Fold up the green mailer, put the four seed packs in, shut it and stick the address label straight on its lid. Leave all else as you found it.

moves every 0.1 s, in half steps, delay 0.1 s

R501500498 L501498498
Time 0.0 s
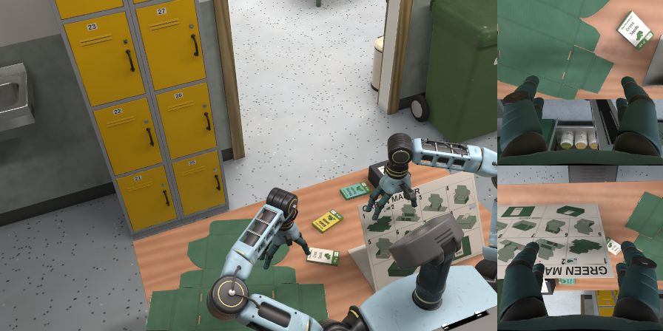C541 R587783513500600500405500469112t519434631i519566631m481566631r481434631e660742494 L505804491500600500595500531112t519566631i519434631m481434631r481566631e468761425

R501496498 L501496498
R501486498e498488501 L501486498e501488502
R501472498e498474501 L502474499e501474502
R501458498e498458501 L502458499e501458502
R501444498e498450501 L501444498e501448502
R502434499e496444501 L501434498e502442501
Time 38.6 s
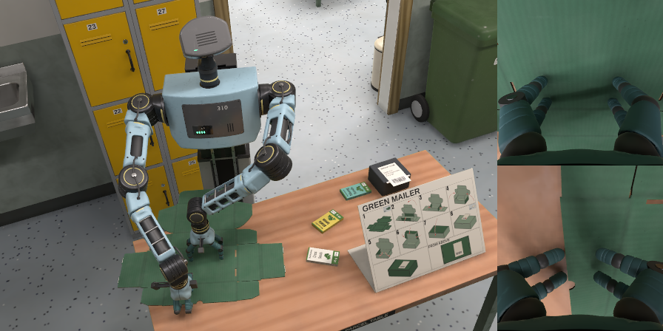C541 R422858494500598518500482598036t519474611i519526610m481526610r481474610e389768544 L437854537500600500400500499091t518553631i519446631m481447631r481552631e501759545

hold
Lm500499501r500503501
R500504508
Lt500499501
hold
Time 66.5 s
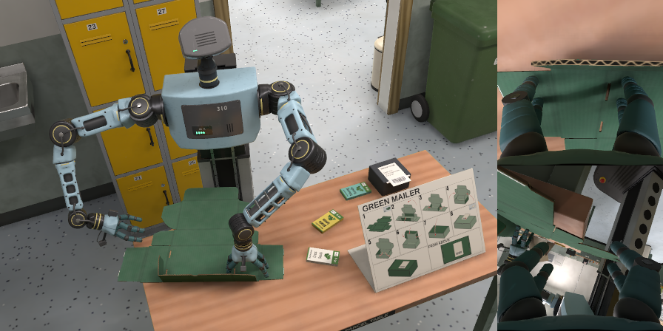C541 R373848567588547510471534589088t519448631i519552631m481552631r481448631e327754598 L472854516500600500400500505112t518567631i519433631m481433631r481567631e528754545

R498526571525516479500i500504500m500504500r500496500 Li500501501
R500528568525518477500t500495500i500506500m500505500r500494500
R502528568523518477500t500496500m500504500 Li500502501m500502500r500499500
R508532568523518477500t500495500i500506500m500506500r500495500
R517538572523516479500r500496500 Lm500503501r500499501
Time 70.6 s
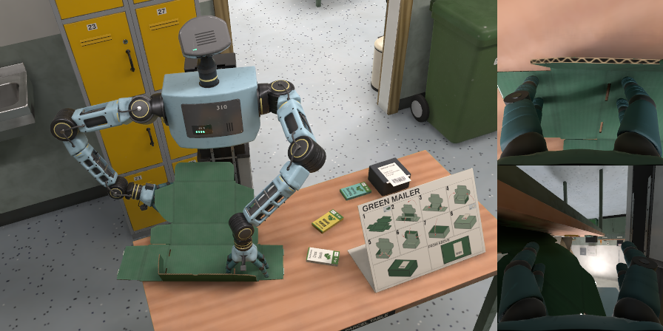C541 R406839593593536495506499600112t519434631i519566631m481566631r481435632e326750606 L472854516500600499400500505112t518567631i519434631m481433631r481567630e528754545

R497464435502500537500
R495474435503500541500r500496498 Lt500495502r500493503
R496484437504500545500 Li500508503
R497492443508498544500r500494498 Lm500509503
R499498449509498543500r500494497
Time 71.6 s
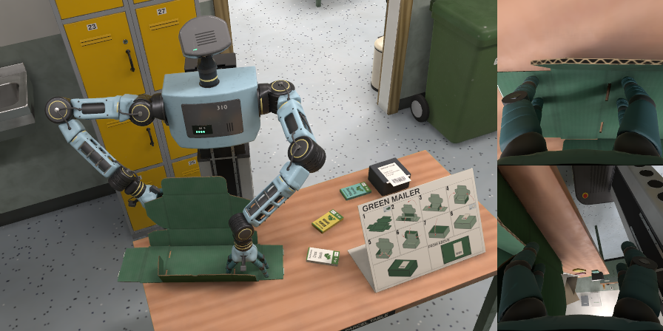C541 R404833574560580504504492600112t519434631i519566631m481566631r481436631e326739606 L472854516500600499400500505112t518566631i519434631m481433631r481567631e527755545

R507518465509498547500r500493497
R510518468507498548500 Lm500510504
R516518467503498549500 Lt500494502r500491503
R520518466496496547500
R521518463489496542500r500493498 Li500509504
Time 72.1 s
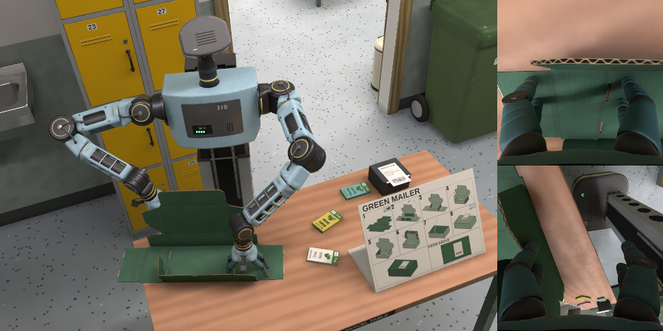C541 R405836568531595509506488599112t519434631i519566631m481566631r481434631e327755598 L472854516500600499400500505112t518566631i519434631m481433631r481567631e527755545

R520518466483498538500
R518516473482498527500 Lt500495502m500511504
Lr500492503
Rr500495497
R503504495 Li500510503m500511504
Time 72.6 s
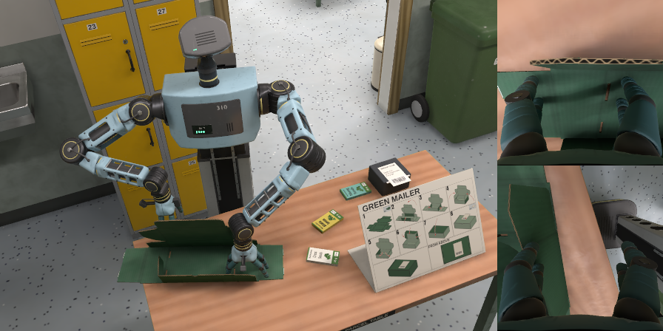C541 R407839562508600500506500600112t519434631i519566631m481566631r481434632e333771590 L472854516500600499400500505112t519566631i519433631m481433631r481566631e527755545

Lr500491504
R501504498502500501500
Rt500499500 Li500510503m500511504
hold
Rt500499500
hold
Rt500501500i500498500m500499500r500499499 Lr500490503
R503502503505498503500t500510503i500484505m500485505r500515505 Lm500511503
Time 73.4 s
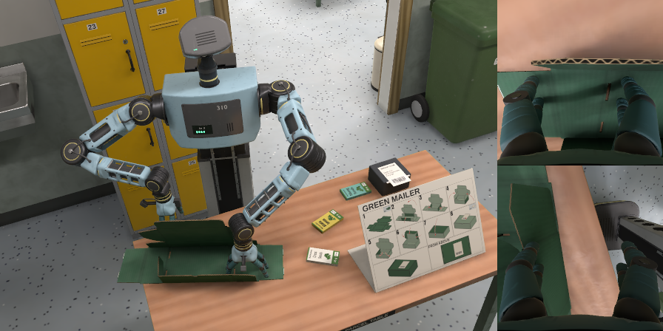C541 R408839562507600499507501600112t519434631i519566631m481566631r481433631e334772589 L472854516500600500400500505112t519566631i519434631m481434631r481567631e527755545

R506500507507498502500t500521505i500466506m500467506r500534506 Lt500495503
R507498512509498504500t500535503i500446500m500446500r500554500 Lr500490503
R506498513509500504500t500536499i500444492m500443492r500557492
R504498514509500504500t500528496i500457487m500456487r500544487 Lt500494502
R503498512509500504500t500471494i500539496m500538496r500462496 Lm500511504
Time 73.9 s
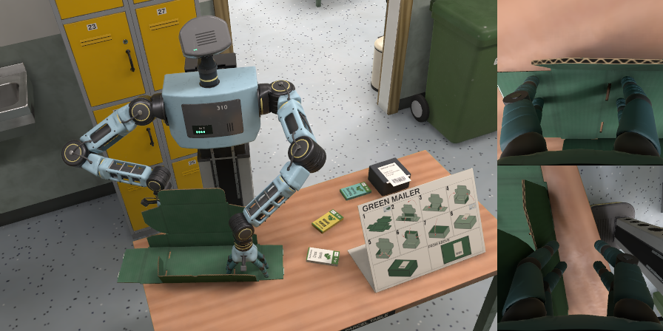C541 R408839564506600502506498600036t519468636i519520635m481520635r481479635e335773588 L473854516500600499400500505112t519567632i519434631m481434631r481566631e528755545

Rt500456494
R502500501t500452491 Lr500490503
Rt500471490 Lm500512504
Rt500483492r500491498 Lt500494501r500490503
Rt500491495 L501502498500500500500
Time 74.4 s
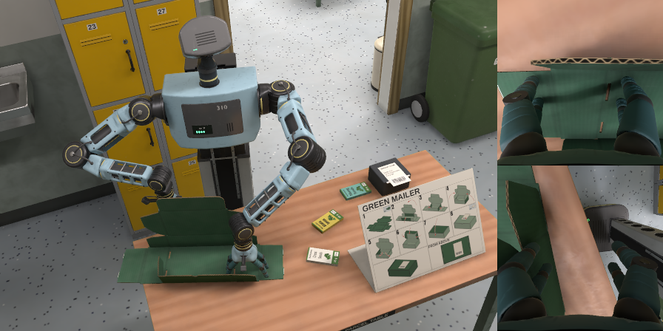C541 R408838566504600506506494600106t519433628i519555632m481555632r481445632e335774588 L472854516500600499400500505112t519566631i519434631m481434631r481566631e527755545

Rt500497499
Rt500501501
Rt500506503 Lt500497501r500492503
Rt499508504 L501506504i500506502m500508503
Ri500503500m500503500r500497500 Lt500499501i500505502r500494502
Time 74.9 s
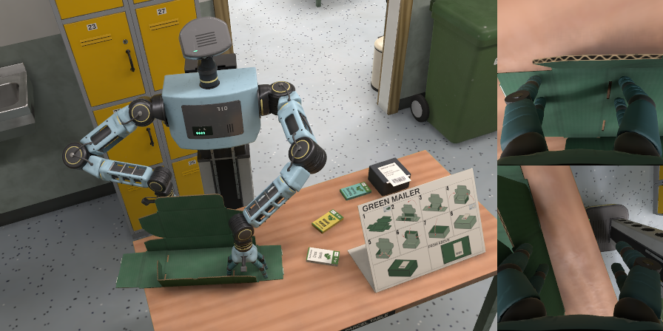C541 R408838565504600506506493600112t519429626i519558631m481558631r481442631e335774588 L473854515500600499400500504109t519562632i519437632m481437632r481563632e528754545

R502502499498500499500t499504503 L502516506501504502500t500500501i500504502m500506502r500495502
R503502497496498499500t500505502i500499500m500501500r500501500 L503528510502504501500t500501500i500503501r500496501
R502502501498498499500t500507502i500493501m500494501r500507501 L503532512t500502500i500502501m500505502
R502502508502498501500t501515503i500480503m500481503r500520503 L503532512502504501500t499502499i500502500m500504501r500497501
R499502513505500497500t500526502i500462500m500461500r500538500 Lt499503499i500501500r500498501
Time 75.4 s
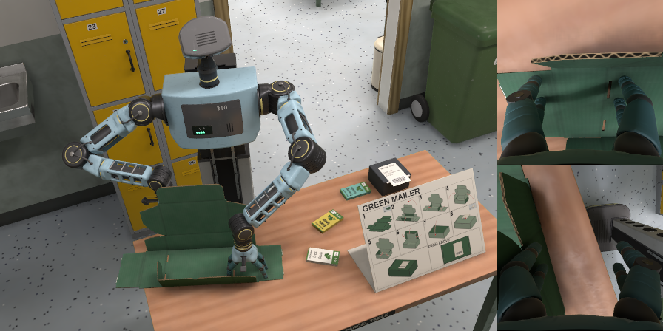C541 R408838565505600504506495600103t518439631i519558631m481559631r481442631e335773588 L473854515500600499400500505109t519563632i519437633m481437632r481563632e528754545

R496502516508502490500t500536499i500448492m500447492r500552492 Li500501500m500504501
R491502519507502481500t500496498i500509497m500509497r500490497 Lt499504499i500501500m500503501r500499501
R487504522508502477500t500490498i500519498m500519498r500481498 Li500499500
R483508523508502475500t500481498i500531500m500531500r500468500 Lt499504498m500502501r500499501
R482512519508502475500t500496499i500513499m500512499r500488499 Lt499504498m500501501r500500501
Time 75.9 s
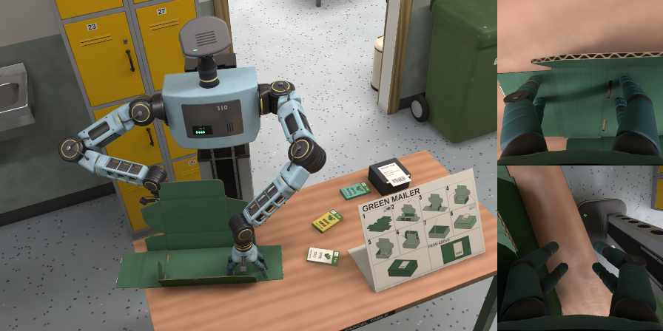C541 R407839569513599509506490599062t518457632i519535632m481535632r481465632e332768592 L473854515500600500400500505111t519564632i519437632m481437632r481564632e528754545

R480516518501502473500t500499500m500505500r500495500 Li500498500r500501500
R477518516494502471500t500503500i500499500m500499500r500501500 Lm500501501
R476522519487504468500t500505500i500493500m500493500r500507500 Lm500501500r500502499
R476524517483504467500t500513500i500479499m500479499r500521499 Lt500499501i500498499
R475524515483504467500t500503498i500497498m500497498r500503498 Lt500498501m500501500r500503499
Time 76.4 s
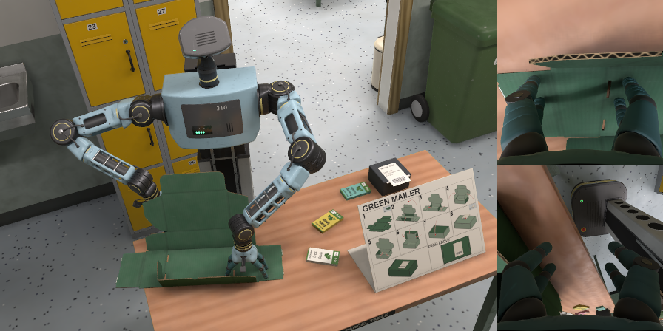C541 R403842573532594508505490599076t518454631i519546631m481546631r481454631e327754600 L472854516500600500400500505112t518568630i519435632m481436632r481563632e528755545

R474524511483502467500t500510499i500486499m500487499r500514499 Li500498499m500500501r500503499
R467522507486502473500t500496498i500507498m500508499r500492499 Lt501498501m500500501r500503499
R455522504490502480500t500501497i500501498m500501498r500499498 Li500498499
R447520502496502485500t500508499i500489498m500488498r500511498 Lm500499500r500504498
R444518498497500488500t500500495i500501491m500501491r500499491 Lt500498500i500498499
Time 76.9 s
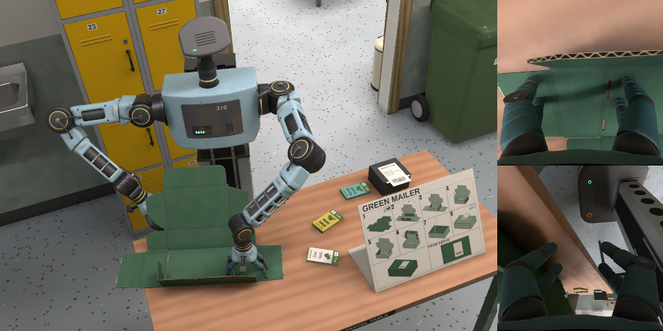C541 R397847576551586498505499600061t518460629i519537629m481538630r481462630e326743604 L472854516500600500400500506112t519567631i519435631m481435632r481564632e528755545

R447514494497498490500t500501491i500501491m500502491r500498491 Lt500497500r500504498
R454510490495496491500i500505491m500506491r500494491 Li500498500r500504499
R467504484491488498500t500502493i500500493m500500493r500500493 Lt500497501i500498500r500505499
R483498482485480506500t500503499i500497499m500496499r500504499
R495494481479470514500t500511497i500484495m500484495r500516495
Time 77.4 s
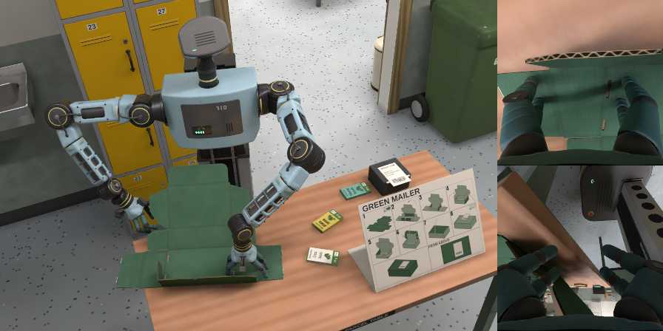C541 R386850575557582496504502600056t518464619i519536619m481536620r481464620e326740605 L472854516500600500400500506112t519566630i519434631m481434631r481565631e527755545

R504490478476466517500t500505495i500495495m500495495r500505495 Lm500499499
R508490475476466519500t500504498i500492497m500493497r500507497 Lr500505498
R509488473476466519500t500497498i500505498m500505498r500495498 Lt499497502
R509488471474466519500t500501499i500499499m500500499r500501499
R507488471474466519500t500499498i500503498m500503498r500497498 Li500498499
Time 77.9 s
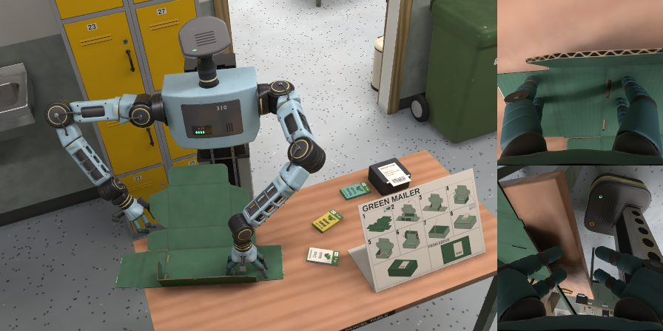C541 R385848570549587495481516597040t518471616i519526615m481527616r481473616e326739605 L472854516500600500400500506112t519567631i519434631m481435631r481566631e528755545

R507488473474466519500t500503499i500496498m500496498r500504498 Lr500505498
R509488471474466519500t500509496i500487493m500486493r500514493
R509488471474466519500t500513494i500479488m500479488r500521488 Lm500499500
R509488471474464519500t500512492i500481487m500480487r500519487
R507488471476464519500t500494500i500509502m500509501r500491501
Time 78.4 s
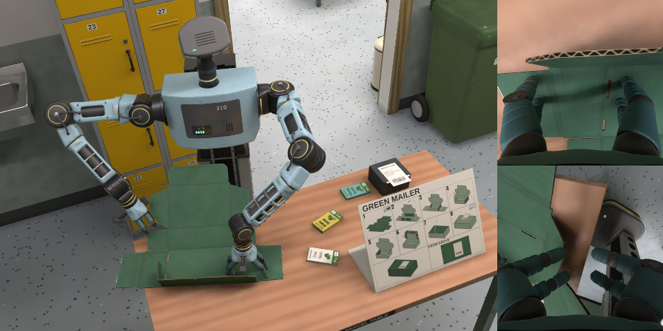C541 R386846565539592489455529585023t519479611i519518609m481518610r481482610e326740604 L472854516500600499400500506112t519567631i519434631m481434631r481566631e528755545

R509490473476466519500t500495502i500510505m500509504r500491504 Lt499496501
R509490473476466519500t500490503i500516507m500516506r500484506
R507490473474466519500m500509503r500491503
R507490480479474516500 Lr500506498
R505494486488484509500
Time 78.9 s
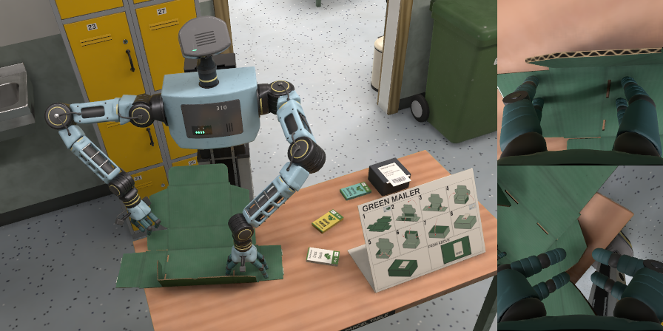C541 R387844559530594482432534565032t519475610i519523610m481524610r481476610e326742604 L472854516500600500400500506112t519566631i519434631m481434631r481566631e528755545

Li500499500m500499501
Ri500501500
hold
Lr500506497
Lt499496502
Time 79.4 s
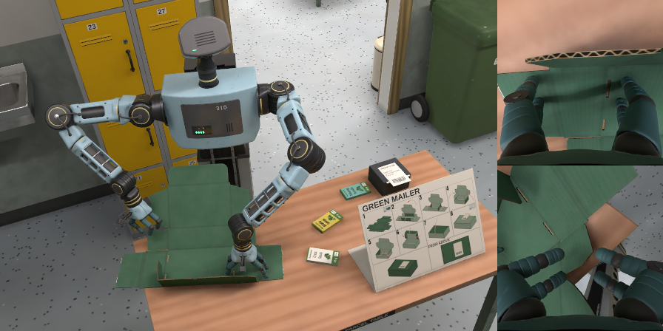C541 R387843557527594479426535558036t519474610i519526611m481526611r481474611e326742603 L472854516500600500400500506112t519566631i519434631m481434632r481566631e527755545

hold
R504500501 Lm500499499
hold
Lr500504498
R504500501 Lr500502499
hold
Lr500499500
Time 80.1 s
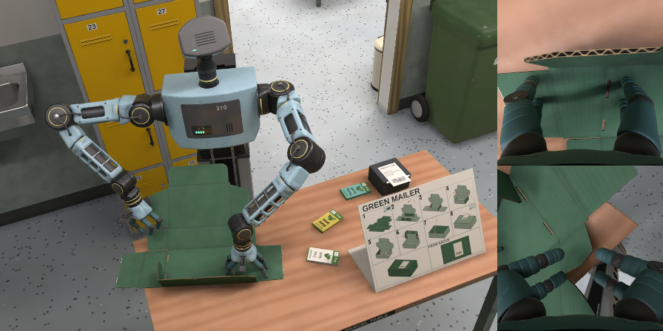C541 R387843558527594479426535558036t519474610i519526611m481526611r481474611e326742603 L472854516500600499400500506112t518566631i519433631m481433631r481570629e527755545

Li500501500r500498501
R501504496500498500500 Lr500497501
R497518488500494500500
R497532482500490500500 Lm500501500r500496501
R506534476 Lt500496501r500496502
R518528474501494502500 Lm500501501r500495503
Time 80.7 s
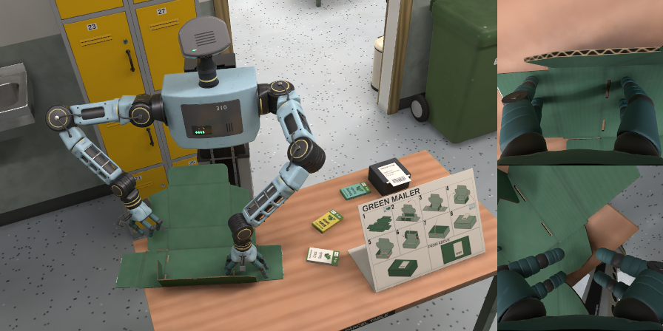C541 R387846557528594479425535556036t519474610i519526611m481526611r481474611e326744603 L472854516500600499400500506112t518566631i519433631m481433631r481569629e527755545

R528520472 Lr500495503
R530510465501500504500 Lr500494503
R523494455504500507500 Li500502501m500502501
R517482446507500511500 Lm500502501r500493502
R515476440510500514500
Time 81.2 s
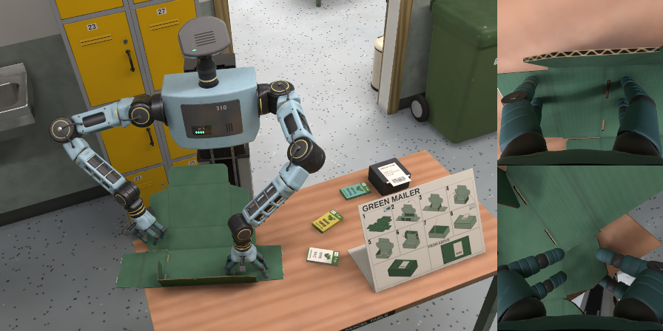C541 R390849550527594481423533555036t519474610i519526611m481527611r481474611e327754600 L472854516500600499400500506112t519566631i519433630m481433631r481569630e527755545

R521476439510500516500 Lr500492503
R532480440510500516500m500499499 Li500503502m500503502
R541486444510500516500
R553492449510500516500 Lr500492503
R559498457510500516500 Lt499497502i500504502m500504502r500491503
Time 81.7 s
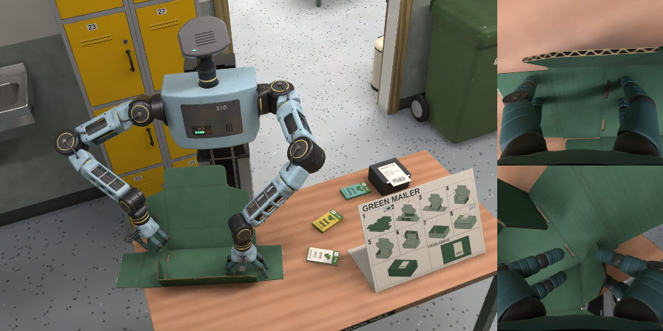C541 R394845539518598488420522556036t519474610i519526610m481527611r481474611e331766593 L472854516500600499400500506112t519565631i519432631m481432631r481568630e528755545

R564504468510500516500
R567510480508500514500 Lt499498501
R569514494508500514500 Li500505501m500505501r500491503
R566520507508502514500
R561526521508502514500 Lt500498501r500490503
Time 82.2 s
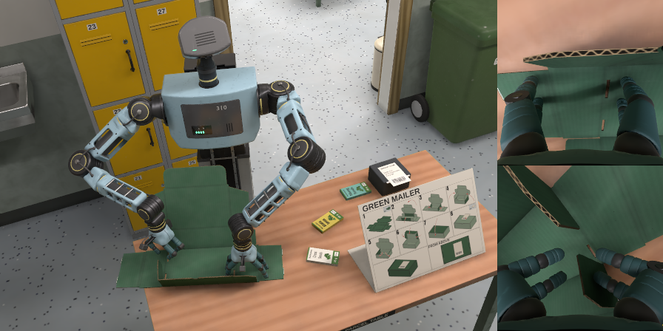C541 R406846533508600495418509557036t519474610i519526610m481526611r481474611e342780581 L472854516500600499400500506112t518566631i519433631m481433631r481567630e528755545

R555534529507500512500 Li500505502r500490504
R546540533 Lm500505502
R535540532503500503500 Lr500489504
R523528523
Lr500488504
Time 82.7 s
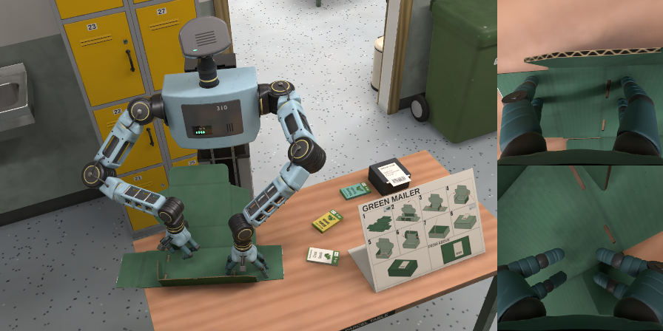C541 R416853539500600500418500557036t519474610i519526610m481526610r481474611e351788577 L472854516500600499400500506112t519566631i519433631m481433630r481568630e528755545

Lm500506503
R504502501 Li500506503r500488504
hold
Rm500501501 Lr500488504
hold
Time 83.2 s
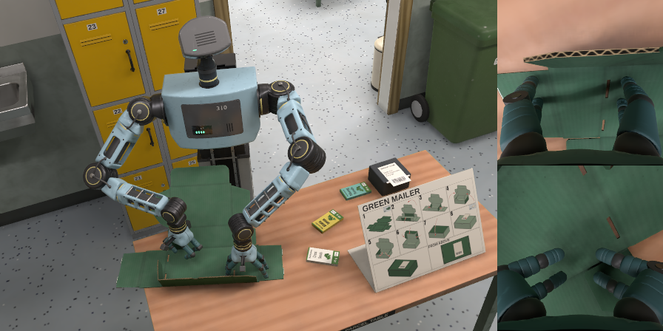C541 R417855540500600500418500558036t519474610i519526610m481526610r481474611e352789577 L472854516500600499400500506112t519566631i519433631m481433631r481567631e528755545

Lr500487505
Lm500507503
Rm500501501 Li500507502r500487504
R493490489499500498500 Lr500486504
R479474477497500497500
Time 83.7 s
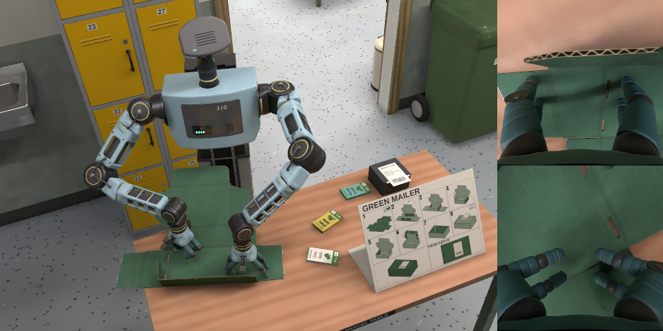C541 R417854540500600500418500558036t519474610i519526610m481526610r481474611e352789577 L472854516500600499400500506112t519566631i519433631m481433631r481567631e528755545

R464462466495500495500m500501501 Lt500498500
R452458461494500493500 Lr500486504
R447464463494500491500
R441470464494500491500 Li500507503m500508503
R457472472497510495500m500500499
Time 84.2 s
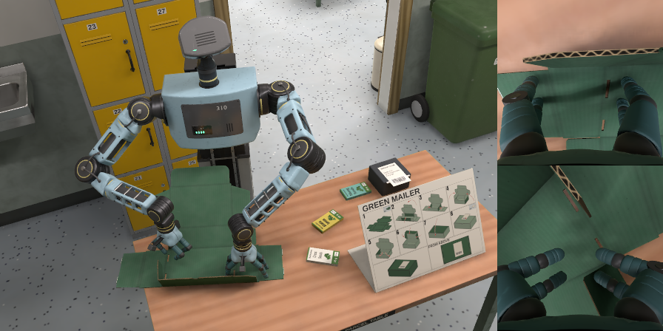C541 R409848534505600496419506558036t519474610i519526610m481527611r481474611e346783579 L472854516500600500400500506112t519566631i519433631m481433631r481567631e527755545

R481472482502524501500m500499499 Li500508503r500485505
R505472488505536505500
R519474493508540508500 Lm500509503
R521478494506542509500
R523486494506542509500 Lt500499502i500508503
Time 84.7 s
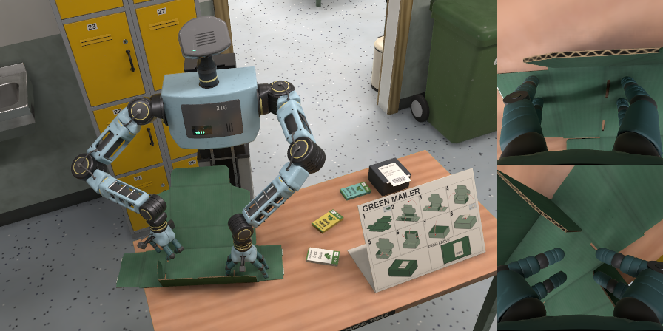C541 R406842530504600497431505572036t519474610i519526610m481526611r481474611e344781579 L472854516500600500400500506112t519566631i519433631m481433631r481567631e527755545

R523494494506544507500 Lr500484505
R525504493505544503500 Li500508503
R525512491502544501500 Lr500484505
R525518491500544500500 L506528507
R525522491500544500500 L506506507502498499500t499497500
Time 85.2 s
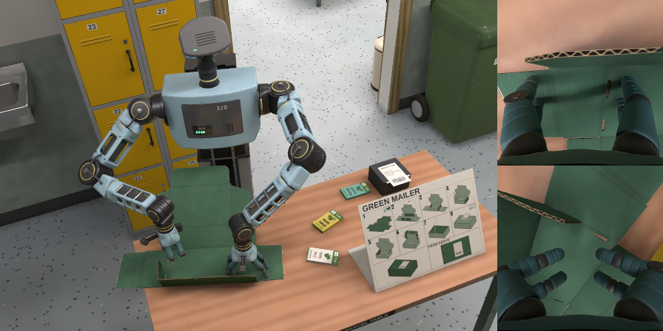C541 R410842529500600500456500590036t519474610i519526610m481526610r481474611e349785575 L472854516500600499400500506112t519567632i519434631m481434631r481566631e528755545

R527524491500544500500 L506476509502492499500t499496500i500508502m500508502r500486503
R525526491500544500500 L508460514501488502500t500493501i500511503m500511503r500488503
R524528496498544501500 L506456521499486504500t500486504i500521505m500521505r500479504
R518534499498540501500 L503466528498486507500t500473504i500539502m500539502r500464501
R516546500498532501500 L503480528498486507500t500504498i500492497m500492497r500509497
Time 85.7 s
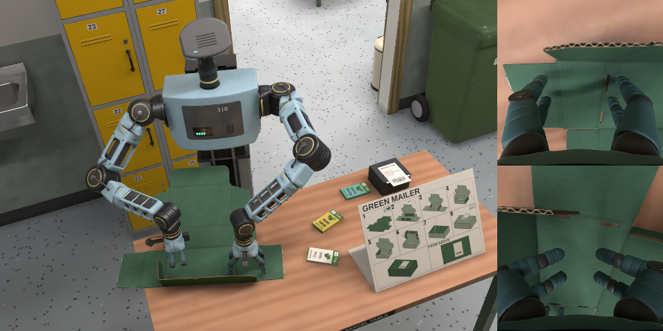C541 R415847527500600500486500599036t519474610i519526610m481526610r481474611e354789574 L473849518499600499400499500092t518556634i519449635m481449635r481550635e531751545

R512558499500522500500 L503490526498486509500t500507497i500486496m500486496r500515496
R508566500500514500500 L504494522498486509500t500502498i500497498m500497498r500503498
R504560501 L504496524498486509500t500501498i500492496m500492496r500508496
R501546502498504501500 L505496526498486509500t500500498i500496497m500497497r500503497
R499528502 L506496529498486507500t500501498i500495497m500495497r500506497
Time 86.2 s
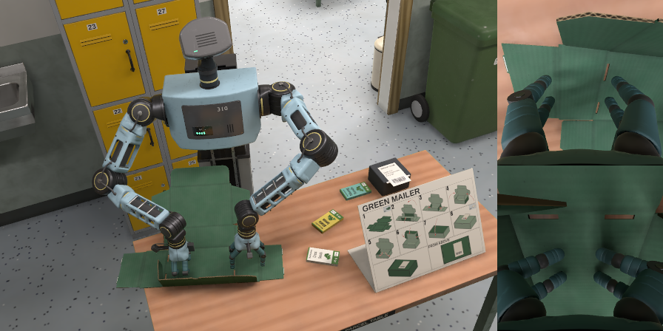C541 R417858527500600500500500600036t519474610i519526610m481526610r481474610e358794575 L474847522493600497401493490088t518553632i519449633m481449633r481550633e536749547

Rt500499501m500501501 L506498529498484507500t500494501i500509501m500509501r500491501
R499522502 L503500528500486506500t500499500i500499500m500500499r500500499
R499522502i500502502 L503500528500486508500t500494501i500508501m500508501r500491501e521492509
Rm500502502 L503500528498486509500t500485500i500521500m500522500r500478500e523492510
L504498530498486509500t500497499i500501498m500502499r500497499
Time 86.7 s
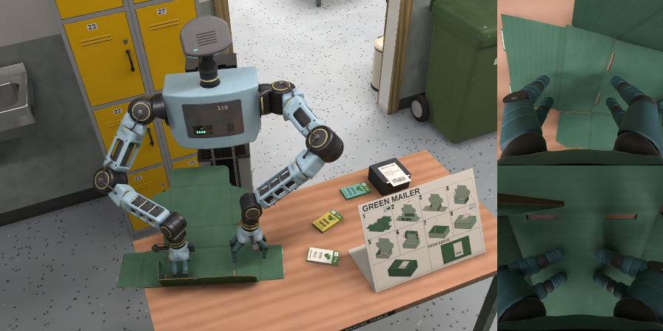C541 R417859527500600499500501600035t519474610i519525609m481525609r481474610e359794575 L475846529488599495403487480084t518550632i519450633m481451632r481548632e541748549

Rt499498502m500503503r500498502 L506498529498486507500t500499499i500499498m500500499r500501499
Ri500503503 L504498530498486509500t500501498i500496497m500495497r500506497
L504498530498486509500t500496499i500505499m500504499r500497499
L504498530498486509500t500499500i500501500m500500499r500500499e530514519
Rt501497503m500504504 L504498530498486507500t500496497i500504498m500504498r500497498e530514519
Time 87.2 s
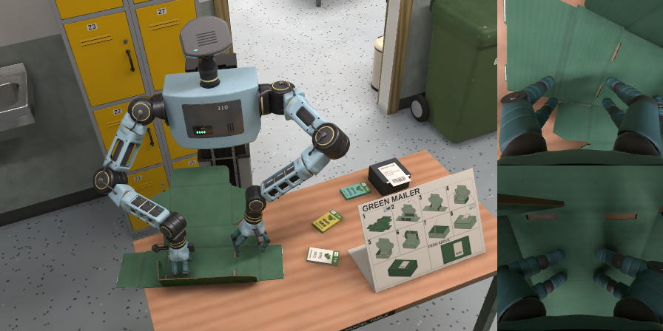C541 R417859527500600499500501600034t517475610i519525609m481525609r481474610e359794575 L476846535483598491406481471070t518543630i519457631m481458631r481542631e546748551

Ri500504504 L504500530498486507500t500489499i500516498m500516498r500484498
Rr500497503 L504500530498484507500t500498495i500504492m500503492r500497492
Rt500496503 L504500530498486509500t500496496i500505498m500504498r500495498
Rt500496503m500505504 L504498530498486509500t500491497i500514497m500513497r500487497
Ri500505504 L504498532498486509500t500500494i500499492m500500492r500500492
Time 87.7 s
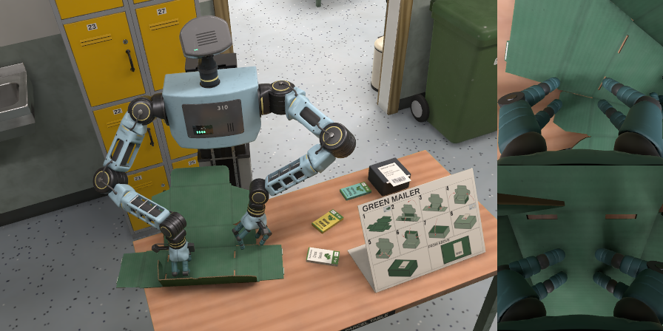C541 R417858527500600499500501600034t518475610i519525610m481525610r481474610e359794575 L477845541478597488411475462056t518537626i519465626m481465626r481535626e552751555

Rm500505505 L504498530498486509500t500500492m500498492r500503492
Rt502495504 L504498530498486509500t500500490i500496490m500497490r500503490
Ri500506505m500506505r500496503 L504500530498486507500i500500494
Rt502494504 L504500530498486507500t500494494i500505494m500504494r500495494
L504500530500486506500t500495496i500505495m500504495r500495495
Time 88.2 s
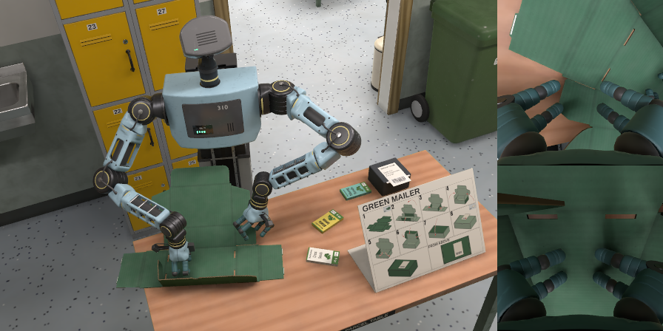C541 R417858527500600499500501600034t517475610i519525610m481525610r481474611e359794575 L478845548474595483417469454048t518532615i519468616m481468616r481532616e557754560

Rm500507504r500496502 L503498528498486509500t500496496m500504495
Rt501493503i500507504 L502498522500488506500t500498499m500502499r500499499
Lt500494497i500510496m500510496r500491496
Rm500508504 Lt500499499i500502499m500502499r500499499
Lt500493497i500510496m500510495r500490495
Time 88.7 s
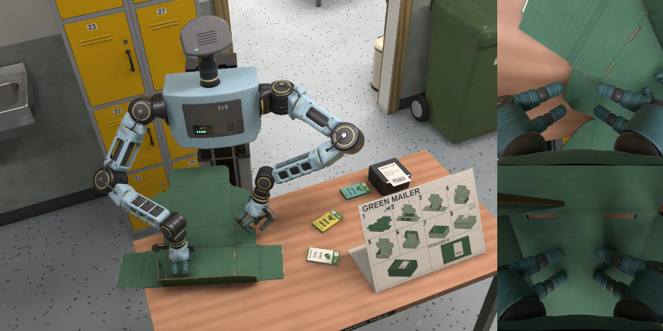C541 R417858527500600499500501600036t519473611i519525611m481525610r481474611e359794575 L478844553471594480422465447033t518525611i519476611m481476611r481525611e561757564

Ri500508504 Lt500502501i500497500m500497500r500503500
hold
Rm500509504r500495502 Lt500504501
Ri500508504m500509505
Ri500509504
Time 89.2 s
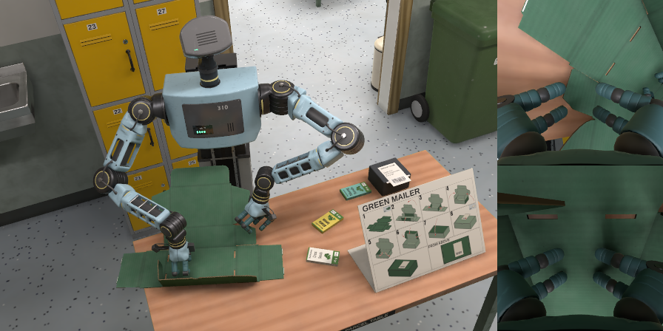C541 R417858527500600499500501600036t519473611i519525610m481525610r481474611e359794575 L478844553472594480422465447036t518526611i519474611m481474611r481526611e561757564

Rm500509505 L497502497
Rm500510505
hold
Rt500495503 L499500498
hold
Rm500510505
Ri500509505e497494495
R499524504e487474475
